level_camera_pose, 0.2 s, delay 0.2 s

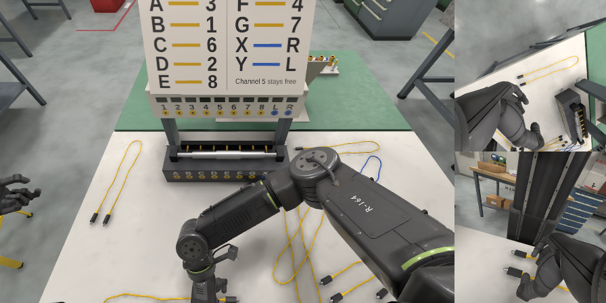R -8 643 22, 41 91 -5, -20 3 -98, 21, tips 13 16 90, 14 62 91, 5 37 62, -8 34 55, -18 33 50. L -440 439 235, 92 16 36, 17 -98 -1, 23, tips 13 -15 90, 14 -64 91, 5 -36 63, -8 -34 56, -18 -33 50. Base. Head 0 53. Camera 676, 0 80 61, 100 0 0
R498661255541591495480503402021t500500500i500500500m500500500r500500500l500500500 L390610309592516536517402499023t500500500i500500500m500500500r500500500l500500500 B500500500 E500500

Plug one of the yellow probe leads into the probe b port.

R498667257541591499498500400013t501504500i501492500r499500500 Lt501500500r500500499
